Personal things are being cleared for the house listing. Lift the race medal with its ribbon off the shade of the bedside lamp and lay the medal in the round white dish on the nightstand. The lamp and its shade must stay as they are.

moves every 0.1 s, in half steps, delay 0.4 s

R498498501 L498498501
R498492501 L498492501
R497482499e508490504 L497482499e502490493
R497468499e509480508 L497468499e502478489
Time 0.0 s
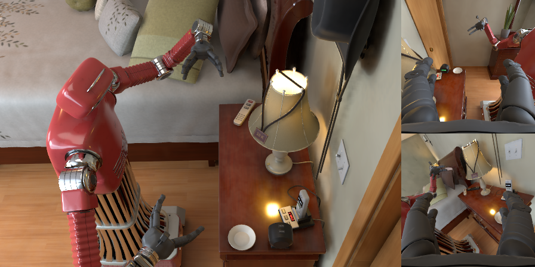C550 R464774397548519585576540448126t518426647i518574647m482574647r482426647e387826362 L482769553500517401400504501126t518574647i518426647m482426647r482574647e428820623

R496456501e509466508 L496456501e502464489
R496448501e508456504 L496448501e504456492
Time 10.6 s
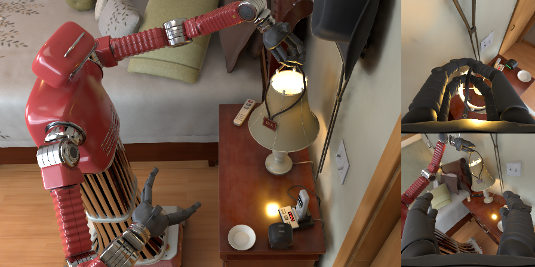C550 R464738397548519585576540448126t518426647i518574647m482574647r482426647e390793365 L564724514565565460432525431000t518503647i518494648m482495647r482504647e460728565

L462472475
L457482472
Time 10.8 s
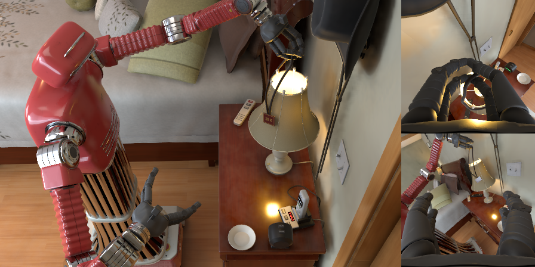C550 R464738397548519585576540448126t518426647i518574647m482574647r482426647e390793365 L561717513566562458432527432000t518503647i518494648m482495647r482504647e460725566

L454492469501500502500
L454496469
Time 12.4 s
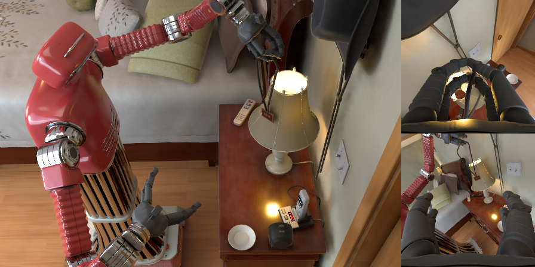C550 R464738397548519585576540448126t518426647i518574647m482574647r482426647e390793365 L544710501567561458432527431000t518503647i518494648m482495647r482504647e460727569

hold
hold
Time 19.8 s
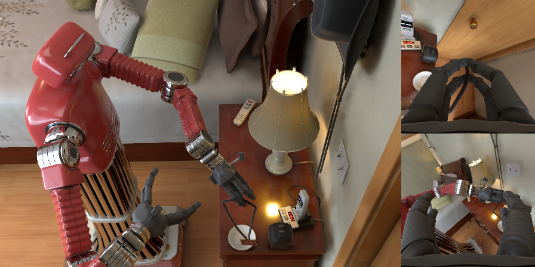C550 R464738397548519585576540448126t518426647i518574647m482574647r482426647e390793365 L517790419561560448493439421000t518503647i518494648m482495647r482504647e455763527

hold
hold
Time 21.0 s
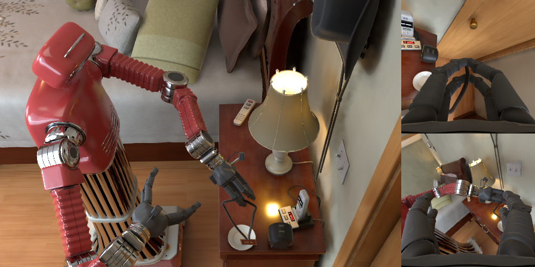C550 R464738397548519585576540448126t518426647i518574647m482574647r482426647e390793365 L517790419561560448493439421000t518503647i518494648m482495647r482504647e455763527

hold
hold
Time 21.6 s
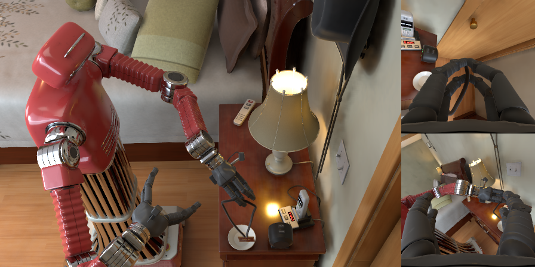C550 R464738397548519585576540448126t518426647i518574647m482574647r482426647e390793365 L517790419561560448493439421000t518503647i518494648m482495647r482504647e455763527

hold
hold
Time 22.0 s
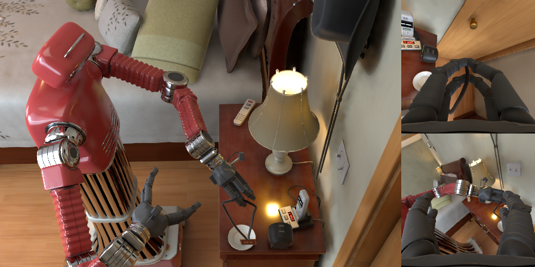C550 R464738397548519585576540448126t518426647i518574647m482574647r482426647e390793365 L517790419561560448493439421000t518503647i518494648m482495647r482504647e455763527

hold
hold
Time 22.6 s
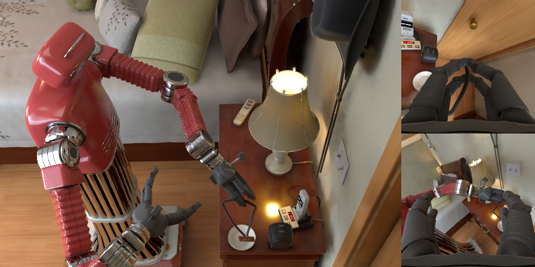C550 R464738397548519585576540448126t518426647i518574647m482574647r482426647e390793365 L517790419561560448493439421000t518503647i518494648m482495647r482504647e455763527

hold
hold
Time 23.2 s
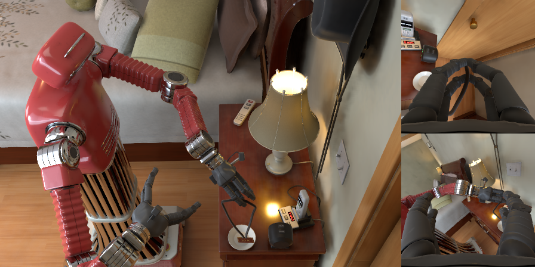C550 R464738397548519585576540448126t518426647i518574647m482574647r482426647e390793365 L517790419561560448493439421000t518503647i518494648m482495647r482504647e455763527

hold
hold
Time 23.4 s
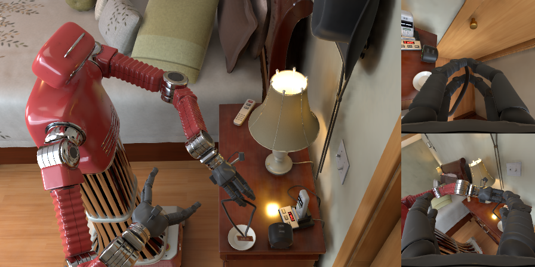C550 R464738397548519585576540448126t518426647i518574647m482574647r482426647e390793365 L517790419561560448493439421000t518503647i518494648m482495647r482504647e455763527

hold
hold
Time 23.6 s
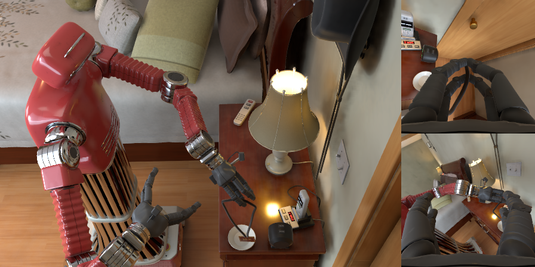C550 R464738397548519585576540448126t518426647i518574647m482574647r482426647e390793365 L517790419561560448493439421000t518503647i518494648m482495647r482504647e455763527

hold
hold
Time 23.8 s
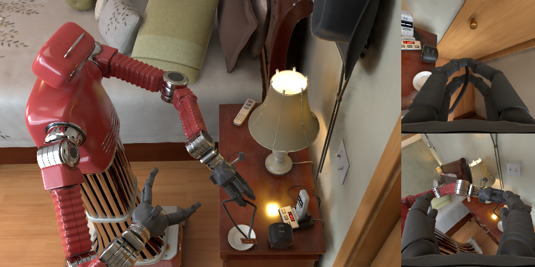C550 R464738397548519585576540448126t518426647i518574647m482574647r482426647e390793365 L517790419561560448493439421000t518503647i518494648m482495647r482504647e455763527

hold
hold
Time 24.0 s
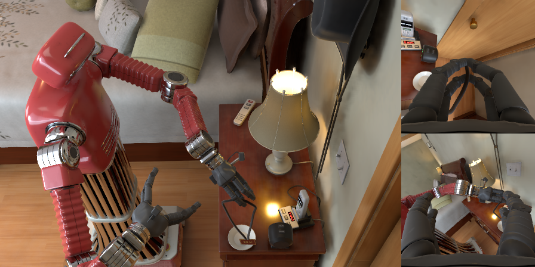C550 R464738397548519585576540448126t518426647i518574647m482574647r482426647e390793365 L517790419561560448493439421000t518503647i518494648m482495647r482504647e455763527

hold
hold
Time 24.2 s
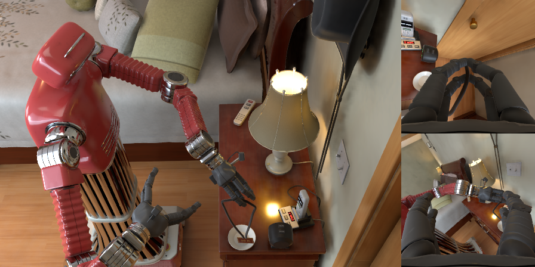C550 R464738397548519585576540448126t518426647i518574647m482574647r482426647e390793365 L517790419561560448493439421000t518503647i518494648m482495647r482504647e455763527

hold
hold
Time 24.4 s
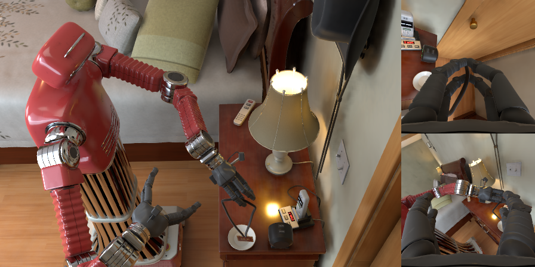C550 R464738397548519585576540448126t518426647i518574647m482574647r482426647e390793365 L517790419561560448493439421000t518503647i518494648m482495647r482504647e455763527

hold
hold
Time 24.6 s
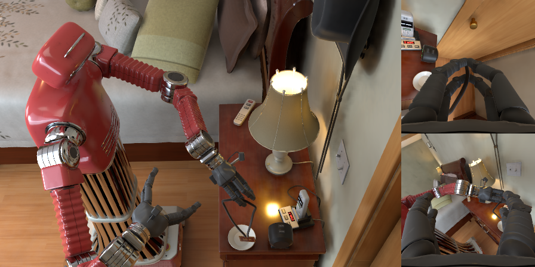C550 R464738397548519585576540448126t518426647i518574647m482574647r482426647e390793365 L517790419561560448493439421000t518503647i518494648m482495647r482504647e455763527

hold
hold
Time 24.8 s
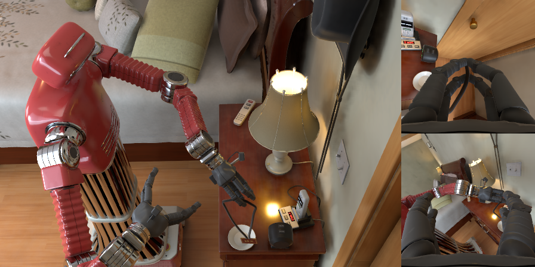C550 R464738397548519585576540448126t518426647i518574647m482574647r482426647e390793365 L517790419561560448493439421000t518503647i518494648m482495647r482504647e455763527

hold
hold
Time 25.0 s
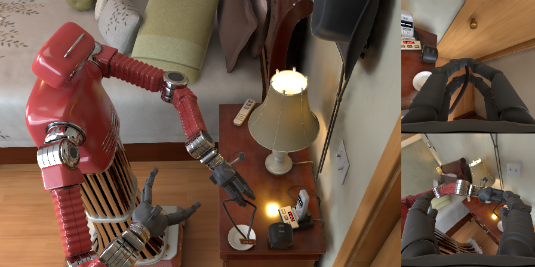C550 R464738397548519585576540448126t518426647i518574647m482574647r482426647e390793365 L517790419561560448493439421000t518503647i518494648m482495647r482504647e455763527

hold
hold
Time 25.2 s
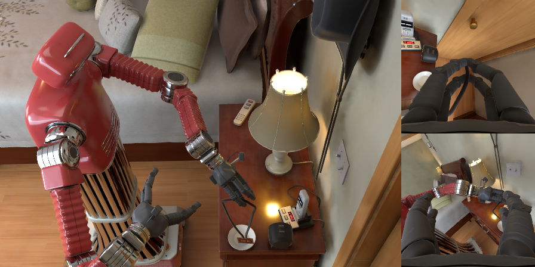C550 R464738397548519585576540448126t518426647i518574647m482574647r482426647e390793365 L517790419561560448493439421000t518503647i518494648m482495647r482504647e455763527

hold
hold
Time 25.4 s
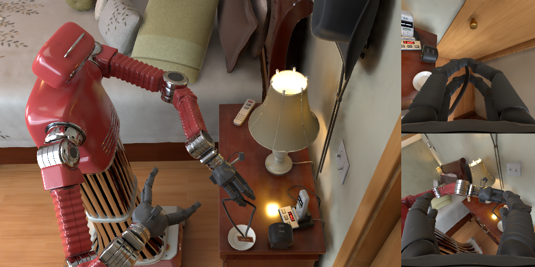C550 R464738397548519585576540448126t518426647i518574647m482574647r482426647e390793365 L517790419561560448493439421000t518503647i518494648m482495647r482504647e455763527

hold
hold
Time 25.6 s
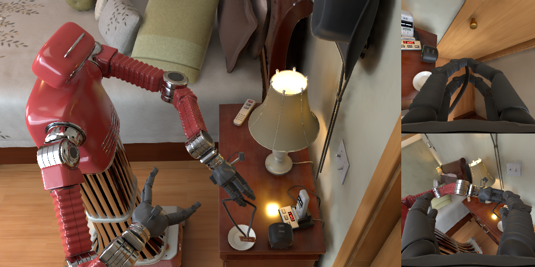C550 R464738397548519585576540448126t518426647i518574647m482574647r482426647e390793365 L517790419561560448493439421000t518503647i518494648m482495647r482504647e455763527

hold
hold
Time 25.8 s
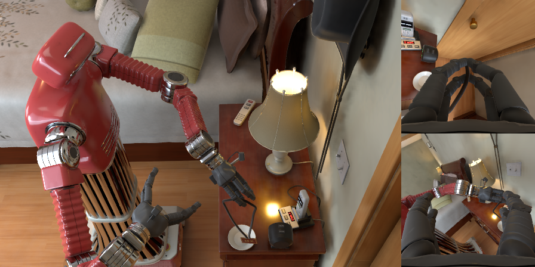C550 R464738397548519585576540448126t518426647i518574647m482574647r482426647e390793365 L517790419561560448493439421000t518503647i518494648m482495647r482504647e455763527

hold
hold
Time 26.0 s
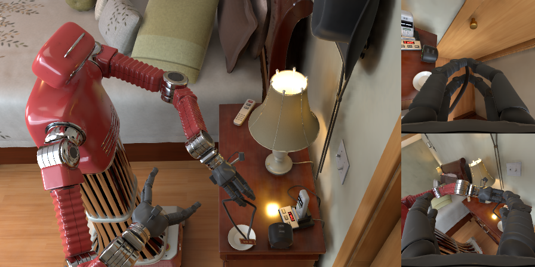C550 R464738397548519585576540448126t518426647i518574647m482574647r482426647e390793365 L517790419561560448493439421000t518503647i518494648m482495647r482504647e455763527

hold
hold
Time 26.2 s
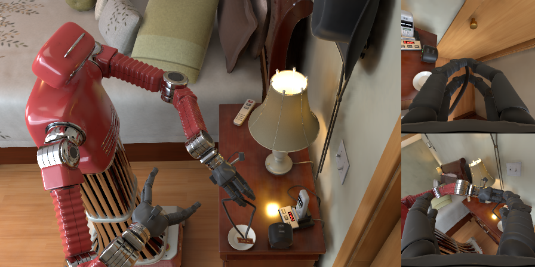C550 R464738397548519585576540448126t518426647i518574647m482574647r482426647e390793365 L517790419561560448493439421000t518503647i518494648m482495647r482504647e455763527

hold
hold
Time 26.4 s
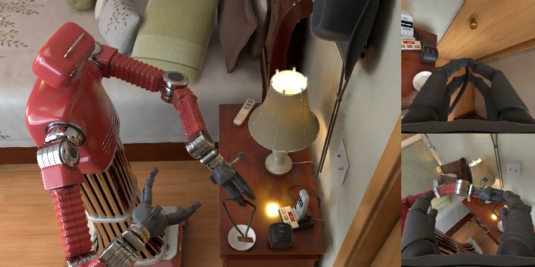C550 R464738397548519585576540448126t518426647i518574647m482574647r482426647e390793365 L517790419561560448493439421000t518503647i518494648m482495647r482504647e455763527

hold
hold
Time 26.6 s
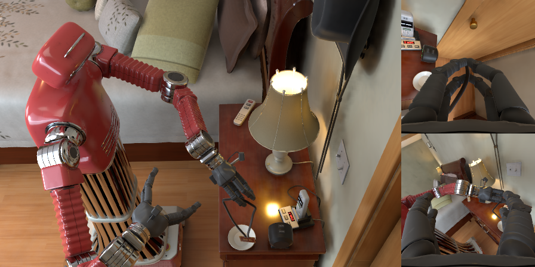C550 R464738397548519585576540448126t518426647i518574647m482574647r482426647e390793365 L517790419561560448493439421000t518503647i518494648m482495647r482504647e455763527

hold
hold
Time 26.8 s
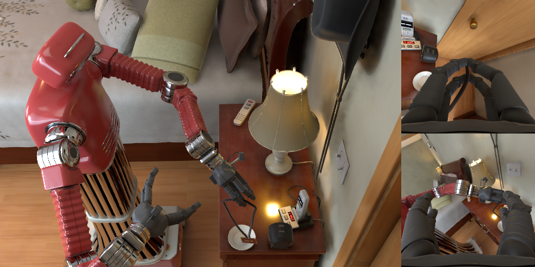C550 R464738397548519585576540448126t518426647i518574647m482574647r482426647e390793365 L517790419561560448493439421000t518503647i518494648m482495647r482504647e455763527

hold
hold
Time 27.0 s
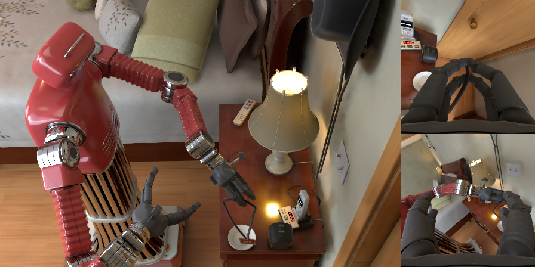C550 R464738397548519585576540448126t518426647i518574647m482574647r482426647e390793365 L517790419561560448493439421000t518503647i518494648m482495647r482504647e455763527

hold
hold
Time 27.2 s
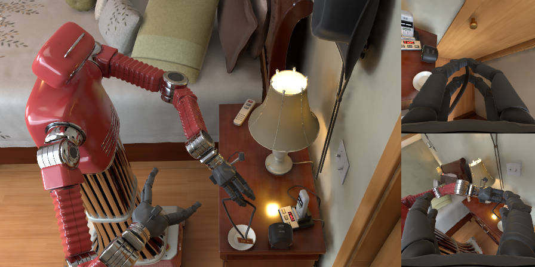C550 R464738397548519585576540448126t518426647i518574647m482574647r482426647e390793365 L517790419561560448493439421000t518503647i518494648m482495647r482504647e455763527

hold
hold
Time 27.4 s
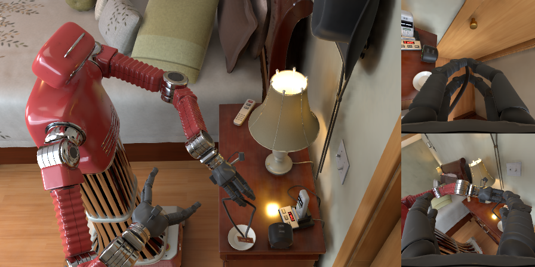C550 R464738397548519585576540448126t518426647i518574647m482574647r482426647e390793365 L517790419561560448493439421000t518503647i518494648m482495647r482504647e455763527

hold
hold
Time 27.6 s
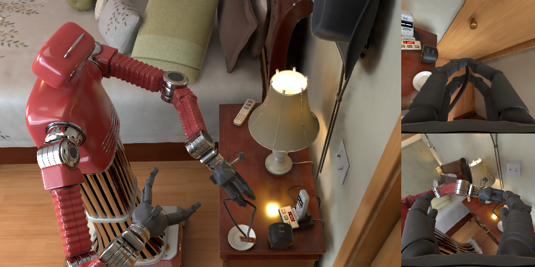C550 R464738397548519585576540448126t518426647i518574647m482574647r482426647e390793365 L517790419561560448493439421000t518503647i518494648m482495647r482504647e455763527

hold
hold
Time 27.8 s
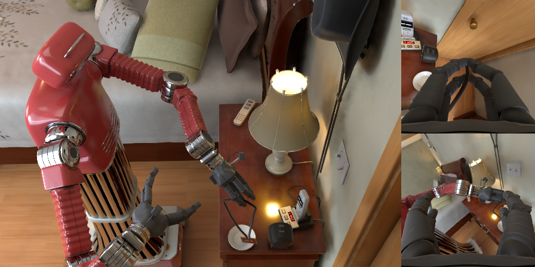C550 R464738397548519585576540448126t518426647i518574647m482574647r482426647e390793365 L517790419561560448493439421000t518503647i518494648m482495647r482504647e455763527

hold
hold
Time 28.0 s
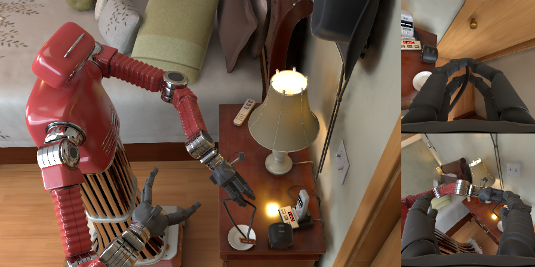C550 R464738397548519585576540448126t518426647i518574647m482574647r482426647e390793365 L517790419561560448493439421000t518503647i518494648m482495647r482504647e455763527

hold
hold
